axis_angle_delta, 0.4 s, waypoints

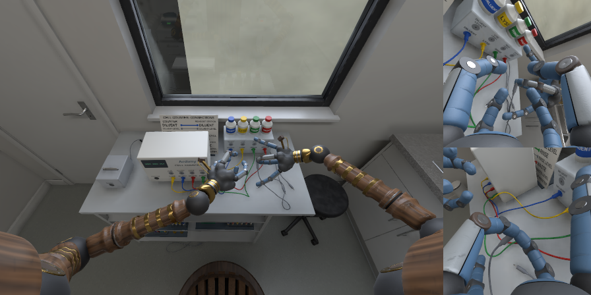R 640 -184 998, 19 86 -47, 34 -51 -79, 0, tips 0 -8 164, 123 0 175, 0 7 164, -114 0 178. L 586 -64 1071, 81 -52 -28, 37 9 92, 56, tips 0 38 179, 38 0 179, 0 -38 179, -38 0 179. Base. Head 0 50. Camera 113 -2 1745, 64 0 -77, 0 -100 0

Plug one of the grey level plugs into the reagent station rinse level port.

right position: 1.4 -0.4 1.7; rotation: 0.85 0.45 -0.25 17.7; thumb: 0.0 1.2 -1.1; index: 0.6 0.0 -0.4; middle: 0.0 -1.8 -1.5; ring: -0.1 0.0 0.0
left position: 1.1 -2.5 -0.3; rotation: -0.98 0.07 -0.17 11.1; gripper: 5.6; index: 0.0 0.0 0.0; middle: 0.0 0.0 0.0; ring: 0.0 0.0 0.0
base: 0.0 0.0 0.0
